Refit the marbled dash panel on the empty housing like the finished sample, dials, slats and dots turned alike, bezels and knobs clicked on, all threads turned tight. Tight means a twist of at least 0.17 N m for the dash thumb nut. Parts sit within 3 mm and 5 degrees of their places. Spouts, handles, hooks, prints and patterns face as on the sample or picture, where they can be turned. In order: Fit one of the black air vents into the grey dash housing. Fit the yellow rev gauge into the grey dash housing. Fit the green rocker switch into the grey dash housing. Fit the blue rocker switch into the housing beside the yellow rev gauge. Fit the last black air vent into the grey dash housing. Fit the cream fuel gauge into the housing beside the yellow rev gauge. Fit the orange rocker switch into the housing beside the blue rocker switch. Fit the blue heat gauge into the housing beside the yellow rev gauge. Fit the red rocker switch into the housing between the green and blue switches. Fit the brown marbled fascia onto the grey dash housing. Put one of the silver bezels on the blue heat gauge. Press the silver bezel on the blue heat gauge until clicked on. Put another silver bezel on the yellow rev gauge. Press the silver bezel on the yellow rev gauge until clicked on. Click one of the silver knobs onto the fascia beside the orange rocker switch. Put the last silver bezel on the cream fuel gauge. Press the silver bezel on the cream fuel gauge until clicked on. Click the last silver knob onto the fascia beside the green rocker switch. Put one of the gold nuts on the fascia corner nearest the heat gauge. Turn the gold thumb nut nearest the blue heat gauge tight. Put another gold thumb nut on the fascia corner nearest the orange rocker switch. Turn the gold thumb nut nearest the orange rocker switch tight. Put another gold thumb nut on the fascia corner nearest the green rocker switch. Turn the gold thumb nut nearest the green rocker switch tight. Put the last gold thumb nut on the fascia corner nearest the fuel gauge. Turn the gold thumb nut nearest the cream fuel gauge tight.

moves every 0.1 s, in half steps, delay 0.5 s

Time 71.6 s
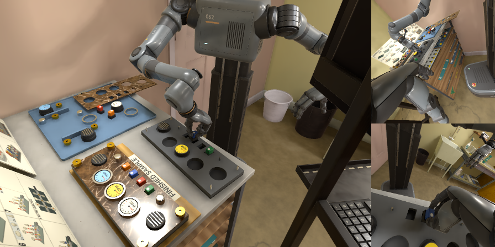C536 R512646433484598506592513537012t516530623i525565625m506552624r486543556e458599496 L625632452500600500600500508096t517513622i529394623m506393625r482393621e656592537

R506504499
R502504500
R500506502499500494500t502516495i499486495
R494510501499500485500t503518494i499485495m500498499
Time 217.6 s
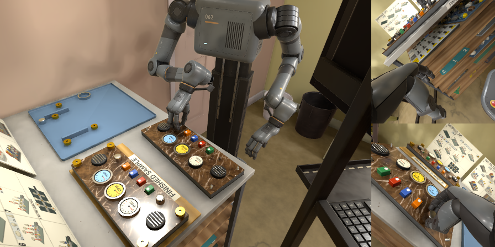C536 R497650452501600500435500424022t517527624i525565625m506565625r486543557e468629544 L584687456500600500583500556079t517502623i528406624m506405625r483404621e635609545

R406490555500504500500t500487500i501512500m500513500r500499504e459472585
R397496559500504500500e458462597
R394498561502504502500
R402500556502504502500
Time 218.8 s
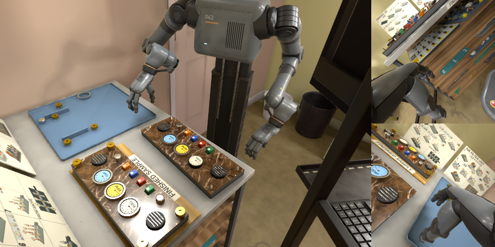C536 R456641476501600500431500428081t517498624i528595625m506596625r487540566e457614581 L584687456499600500583500556079t517502623i528406624m506405625r483404621e635609545

R397500559
R394500561500504500500e508470528
R394500561500506500500e503472523
R392500560500506502500e499478514
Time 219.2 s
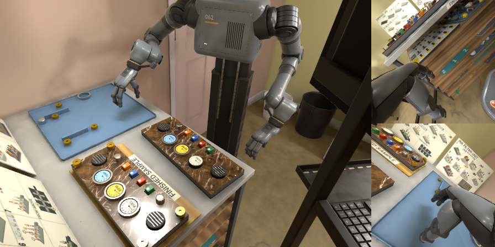C536 R437641486501600500429500430081t517498624i528595625m506596625r487540566e459605594 L584687456499600500583500556079t517502623i528406624m506405625r483404621e635609545

R394500561500504502500
R394500561502504502500
R397502559502504500500
R409510551500504500500
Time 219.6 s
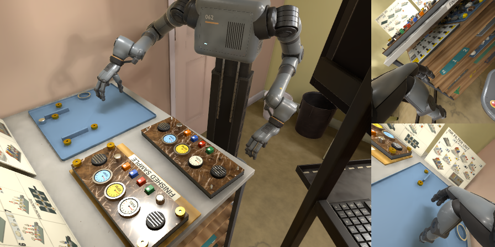C536 R415641499501600500427501432081t517498624i528595625m506596625r487540566e461599601 L584687456499600500583500556079t517502623i528406624m506405625r483404621e635609545

R425522543500504502500
R453536528
R475546513
R490542506
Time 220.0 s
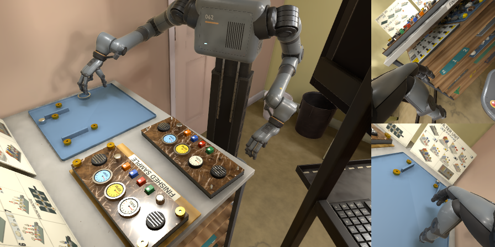C536 R392641512501600500424500434081t517498624i528595625m506596625r487540566e460594604 L584687456499600500583500556079t517502623i528406624m506405625r483404621e635609545

R498528502
R502516500500502500500
hold
hold
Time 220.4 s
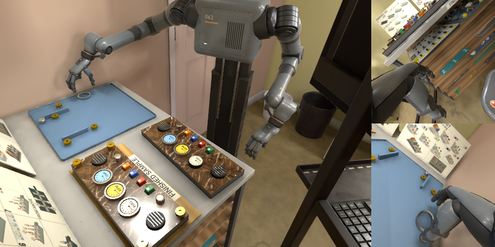C536 R376646521501600500423500436081t517498624i528595625m506596625r487540566e457593601 L584687456499600500583500556079t517502623i528406624m506405625r483404621e635609545

hold
hold
R500514500497500503500t500503500i500497500m500495500
R500524502494500507500
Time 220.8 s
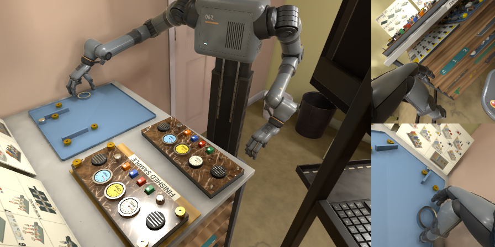C536 R374653522500600500423500437081t517498624i528595625m506596625r487540566e457596600 L584687456500600500583500556079t517502623i528406624m506405625r483404621e635609545

R502524502t500503500i500497500m500495500
R502518502t500503500i500497500m500495500
R500512500i500497500m500495500
Rt499503500i500497500m500495500
Ri500497500m500495500
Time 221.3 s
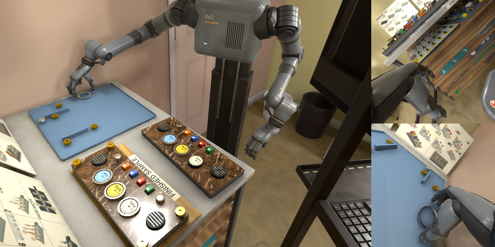C536 R374654522499600499422499437080t517498624i528594625m506595625r487540566e458597600 L584687456499600500583500556079t517502623i528406624m506405625r483404621e635609545

Ri500497500m500495500
Ri500497500m500495500
Rt500504500i500497500m500495500
Ri500496500m500495500
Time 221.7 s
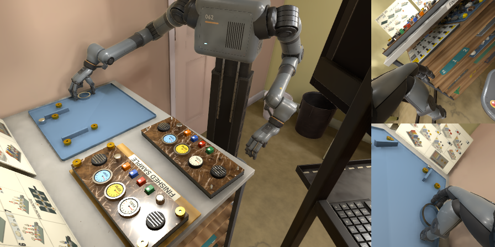C536 R374658522497600497423496437071t517501624i528590625m506588625r487540566e460599600 L584687456499600500583500556079t517502623i528406624m506405625r483404621e635609545

Rm500495500
Rt500505500i500496500m500494500
Ri500496500m500494500
Rt500501500i500496500m500500499
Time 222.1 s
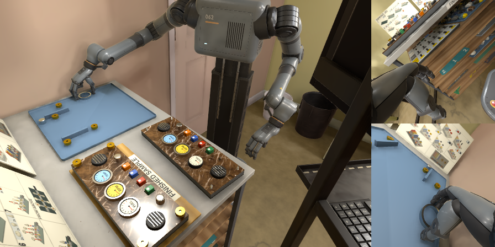C536 R375658522497600498422497437066t517502624i527587625m506582625r487540566e459599600 L584687456499600500583500556079t517502623i528406624m506405625r483404621e635609545

R498502500i500495499
R498498500i500495499
R500490500i500495500
R500478500t500503500i500501500
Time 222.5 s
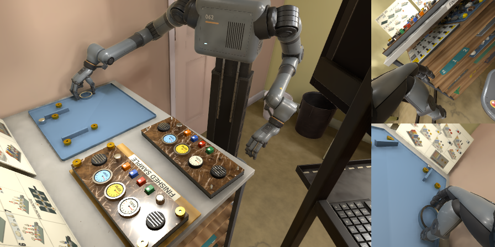C536 R375658522497600498422497437062t517502624i527583625m506577625r487540566e459599600 L584687456499600500583500556079t517502623i528406624m506405625r483404621e635609545

R502466498t500509501i500498500m500497500r500500499e494480509
R508446493t501516500i500495499m500494499r500500497
R520434484t501519500i499491499m500492498
R546446461m500492498r500500497
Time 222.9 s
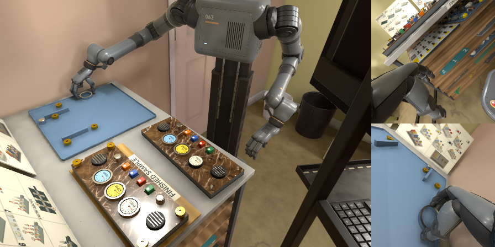C536 R374658522497600498422497437059t517501623i526577624m506577624r487540566e459599600 L584687456499600500583500556079t517502623i528406624m506405625r483404621e635609545

R574466436t501518499i499489499m500490498r500500497
R589484421m500491498r500500497
R594494418r500500497
R594500418500500498500
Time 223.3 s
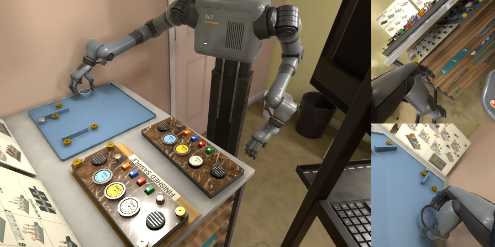C536 R375650521497600497423496437057t517504624i526577625m506577624r487541565e459595602 L584687456500600500583500556079t517502623i528406624m506405625r483404621e635609545

R594502418r500501497e486524470
R594502420
R594500420
R594500420r500501499
